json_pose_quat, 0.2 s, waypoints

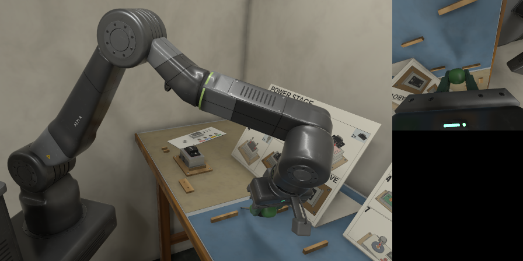R 98 -566 104, 45 24 -86, -48 88 0, 32. Camera -439 -569 518, 88 27 -40, 30 -95 1
{"arm": {"position": [0.098, -0.566, 0.104], "rotation": [0.255, -0.239, 0.935, 0.065], "gripper": 0.032}}

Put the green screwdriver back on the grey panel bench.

{"arm": {"position": [0.081, -0.575, 0.073], "rotation": [0.250, -0.239, 0.936, 0.064], "gripper": 0.028}}
